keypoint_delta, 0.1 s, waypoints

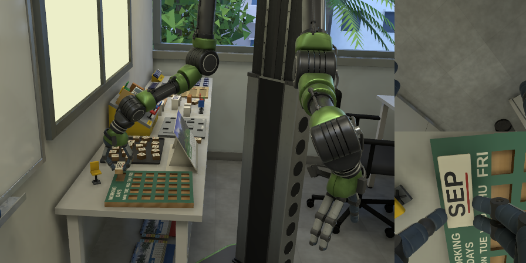R -275 645 1421, 7 100 2, 100 -7 4, 25, tips 0 -22 145, 12 21 146, -12 21 146. L 319 486 776, 0 100 0, 74 0 67, 126, tips 0 75 145, 12 -74 147, -12 -74 147. Base. Camera 720, 1 33 94, 100 -3 0

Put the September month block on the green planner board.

R501510501512500500484502498t500510497i500492498m500493498 L500501500500499499500499499 B500500500
